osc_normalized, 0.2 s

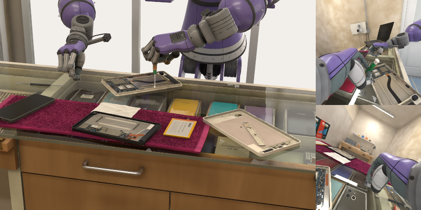R 690 -307 32, 55 16 -82, 83 -5 55, 0, tips 17 40 106, 19 53 108, 7 44 71, -10 41 63. L 635 -92 88, -28 -48 -83, -53 80 -28, 2, tips 18 -34 106, 19 -57 108, 6 -45 65, -10 -43 57. Camera 1964 187 538, -90 -18 -39, -20 98 2

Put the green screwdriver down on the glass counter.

[0.000, 0.000, 0.000, 0.000, 0.000, 0.000, 1.00, 0.000, 0.000, 0.000, 0.000, 0.000, 0.000, 0.000, 0.000, 0.000, 0.000, 0.000, 0.000, 0.036, 0.098, -0.032, 0.077, -0.178, -0.105, 1.00, 0.000, 0.000, 0.000, 0.000, 0.000, 0.000, 0.000, 0.000, 0.000, 0.000, 0.000, 0.000]
